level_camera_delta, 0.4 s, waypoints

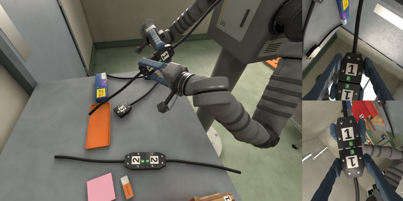R 48 266 485, 22 -5 -98, 44 90 5, 54. L -10 299 428, -62 25 74, -44 -89 -8, 53. Camera 507, 1 74 68, 100 -1 0

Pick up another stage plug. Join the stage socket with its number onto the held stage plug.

R498501499501500500490 L501499501500500501490
